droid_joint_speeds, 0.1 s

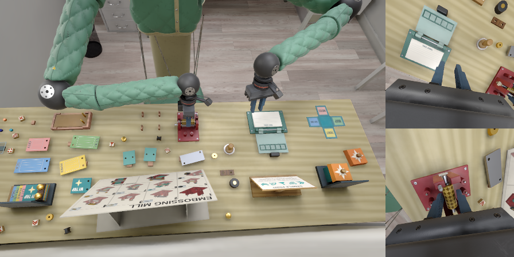R joints 66 22 -88 119 -129 96 4, 588 89 860, 26 0 -96, 96 0 26, 32. L joints 51 76 -60 135 -120 85 70, 584 380 951, 30 8 -95, 21 -98 -1, 25. Torso joints 698. Base. Camera 1026 57 1722, -42 5 -91, 5 100 4

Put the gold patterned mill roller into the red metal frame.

[0.00, 0.00, 0.00, 0.00, 0.00, 0.00, 0.00, 0.64, 0.00, 0.00, 0.00, 0.00, 0.00, 0.00, 0.00, 0.77, 0.000, 0.000, 0.000, 0.00]
